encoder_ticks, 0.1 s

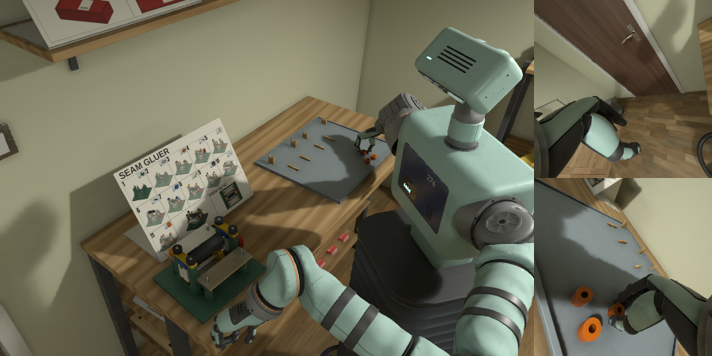R joints -49 17 67 82 108 -75 -41, -109 -645 23, 0 0 -100, 88 -48 0, 14, tips 12 25 104, 20 52 106, 6 52 105. L joints 68 62 -48 102 88 -95 80, 557 233 292, 0 1 -100, -100 0 0, 20, tips 13 -16 104, 12 -62 105, 5 -36 62. Torso joints 316. Base. Camera 597 663 992, -18 -77 -61, -97 23 0
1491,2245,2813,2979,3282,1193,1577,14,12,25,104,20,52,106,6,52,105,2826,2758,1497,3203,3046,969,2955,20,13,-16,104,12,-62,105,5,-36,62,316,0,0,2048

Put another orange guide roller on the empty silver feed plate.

1470,2248,2814,3011,3292,1188,1607,0,14,39,100,18,43,103,5,46,103,2826,2758,1498,3203,3046,970,2954,20,13,-16,104,12,-62,105,5,-36,62,316,0,0,2048
